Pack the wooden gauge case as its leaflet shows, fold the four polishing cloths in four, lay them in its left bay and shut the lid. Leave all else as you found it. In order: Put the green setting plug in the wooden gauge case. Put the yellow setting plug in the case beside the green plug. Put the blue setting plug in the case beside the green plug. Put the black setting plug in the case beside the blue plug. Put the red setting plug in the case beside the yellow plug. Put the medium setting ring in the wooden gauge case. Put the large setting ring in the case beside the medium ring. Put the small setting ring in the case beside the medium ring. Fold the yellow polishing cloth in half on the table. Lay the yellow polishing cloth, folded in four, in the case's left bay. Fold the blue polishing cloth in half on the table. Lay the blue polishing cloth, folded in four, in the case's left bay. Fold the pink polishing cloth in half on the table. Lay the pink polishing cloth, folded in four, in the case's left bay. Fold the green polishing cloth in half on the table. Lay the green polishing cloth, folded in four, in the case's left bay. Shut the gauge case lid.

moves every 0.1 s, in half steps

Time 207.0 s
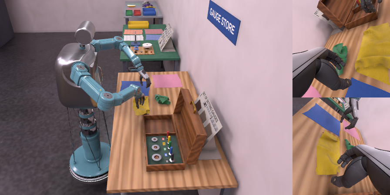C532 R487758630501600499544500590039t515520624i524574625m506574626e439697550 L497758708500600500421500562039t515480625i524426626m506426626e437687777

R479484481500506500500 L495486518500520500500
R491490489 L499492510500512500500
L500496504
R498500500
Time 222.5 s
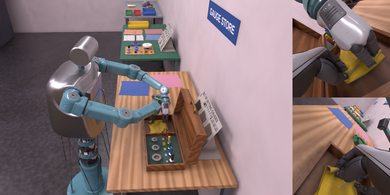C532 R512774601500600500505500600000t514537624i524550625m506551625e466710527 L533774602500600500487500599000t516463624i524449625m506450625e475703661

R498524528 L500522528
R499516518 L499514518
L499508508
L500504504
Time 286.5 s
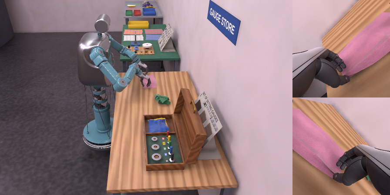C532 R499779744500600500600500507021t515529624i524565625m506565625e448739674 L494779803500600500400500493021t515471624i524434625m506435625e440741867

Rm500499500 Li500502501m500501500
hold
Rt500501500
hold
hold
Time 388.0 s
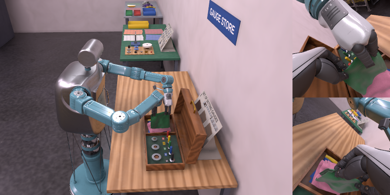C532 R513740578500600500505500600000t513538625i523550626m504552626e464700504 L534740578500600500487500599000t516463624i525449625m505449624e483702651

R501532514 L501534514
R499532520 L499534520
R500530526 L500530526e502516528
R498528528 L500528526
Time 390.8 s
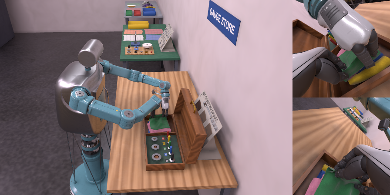C532 R512767608499600500504500600000t513538625i523550626m504552626e471713527 L533767609499600500487500599000t516463624i525449625m505449624e478720677

Rt502493499i500512501m502511499 Lt499506500i500489500m501488501
Rt502490499i499514499m501512499 Lt499509500i500489500m501487501
Rt501488500i500513499m501511500 Lt499510501i500490500
Rt500494500i500506499m500504500 Lt499505500i499495500m500496500
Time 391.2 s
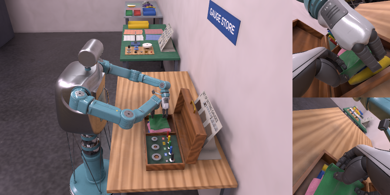C532 R512767608499600500504500600015t515532624i523561625m506562625e471713527 L533767609499600500487500599015t515468624i524438625m506437625e478720677

Rt500499500 Lt500501500
hold
Li500501500
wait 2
R499498510500500498500t500498500i500501500m500502500 L499500510
R497494520 L499496518500500498500t500502500i500498500m500499500
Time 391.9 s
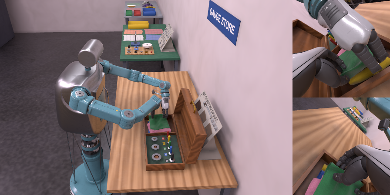C532 R512767609500600500504500600021t515529624i524565625m506565625e471713528 L533767609499600500487500599020t515471624i524436625m506435625e478720678

R497474522 L499484522
R499454514500502500500t500497500i500504500m500503500 L499468518
R500446498502508500500t500494500i500507500m500506500e505468486 L497458514m500499500e505476520
R499452482502514498500e500468466 L495458512t500503500i500497500m500497500
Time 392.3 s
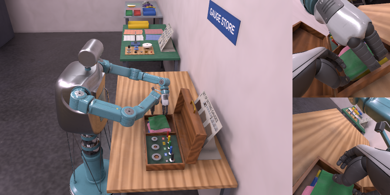C532 R511759612500600500507500600028t515526624i524569625m506569625e473709528 L533761613500600500487500599023t515472624i524434625m506434625e478718682

R498458466504520498500 L489464519500490500500t500506500i500494500m500494500
R497462456506526498500 L482472525500480500500m500494500
R497462450506530498500 L478478533500474500500
R497464450506530498500 L476480536500474502500
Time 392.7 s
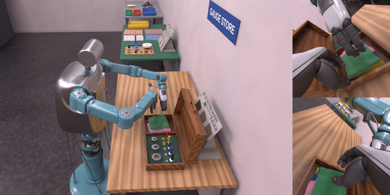C532 R511750603503600503524496597036t515522624i524573625m506572625e470704516 L530755619501600500475500597034t515478624i524428625m506428625e475716691

R497464450506530498500 L476480538500474502500
R497464450506530498500 L476480538500474500500
R497464450506530498500 L476480538500474500500
R497466450506530498500 L474482536500476500500
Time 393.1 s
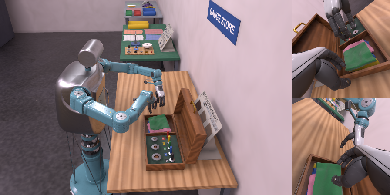C532 R510744594506600507542492590036t515522624i524573625m506572625e464701504 L525751626501600500460500591035t515478624i524428625m506428625e470715702

R497466450506530498500e471478454 L474482536500476500500
R497464450506530498500 L474482538500474502500
R497464452506530498500 L476480538500474502500
R497464452506530498500 L476480538500474500500
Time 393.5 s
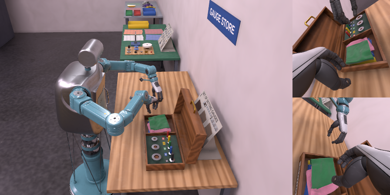C532 R510735583510599510563486576036t515522624i524573625m506572625e458697494 L519747634500600500441500581035t515478624i524428625m506427625e464713711

R497464450504530498500 L476480538500474500500
R497466452504528500500 L476482536500476500500
R498474464504522500500 L482486527500482500500
R499484478502514498500 L489492517500488500500
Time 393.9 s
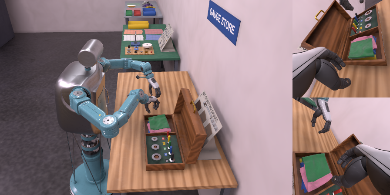C532 R509729574513599511576483563036t515522624i524573625m506572625e452695488 L515743641501600500429501571035t515478624i524428625m506427625e459711718

R501492490 L497498508500494502500
R502498498500502500500
L500500500
hold
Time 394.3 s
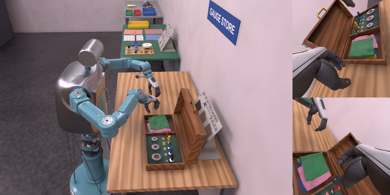C532 R509727572514598511578482560036t515522624i524573625m506572625e451694487 L514742642500600500427500568035t515478624i524428625m506427625e458711718

hold
R498496500 L500496500
R498482500e498504504 L500482500e498492496
R498466500e497502508 L500466500e493482492
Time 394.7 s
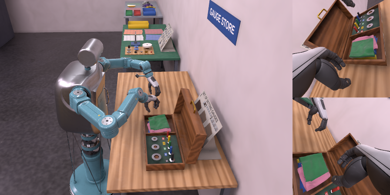C532 R509725572514598511578482560036t515522624i524573625m506572625e451695488 L514740642500600500427500568035t515478624i524428625m506427625e458710718

R498454500e495492510 L498452500500500498500e493474490
R498446500e497484512 L498446500e495470490
R502448500e497480510 L500448500e497468490
R502456500e497478510 L502456500e497468490
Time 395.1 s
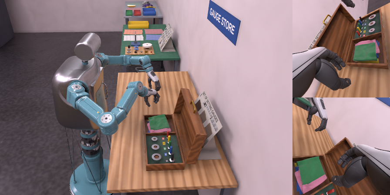C532 R509714572514598511578482560036t515522624i524573625m506572625e450692490 L514729642501600500427501568035t515478624i524428625m506427625e457704716

R500462500e495478508 L500462500e495470492
R500462500e495476508 L500462500e495470492
R500462500e495478508 L500460500e495468492
R502462500e495480510 L500462500e495470490
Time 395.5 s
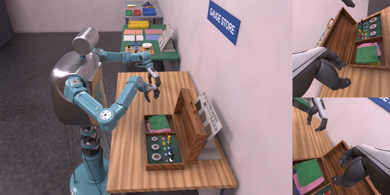C532 R509706572514598511578482560036t515522624i524573625m506572625e449687492 L514721642501600500427500568035t515478624i524428625m506427625e456697714

R502468500e495484510 L502468500e493472490
R502482500e495496510 Le493484490
Re496506506
L500502500500500502500
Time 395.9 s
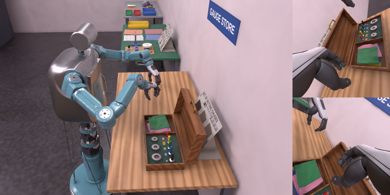C532 R509703572514598511578482560036t515522624i524573625m506572625e448685494 L514718642500600500427500568035t515478624i524428625m506427625e455694713

hold
hold
hold
R514496495502506498500t500502500i500498500m500498500
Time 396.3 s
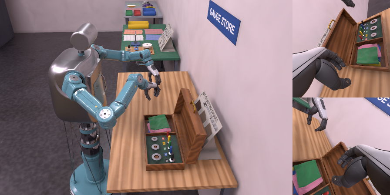C532 R509702572514598511578482559036t515522624i524573625m506572625e448686494 L514718642500600500427500568035t515478624i524428625m506427625e455694713

R531494490502512496500t500503500i500500501m500499500
R551492485502520496500t501509499i500497500m500497500
R563490482504524494500t500501500
R567488482504526494500t500506499i500496499m500497499
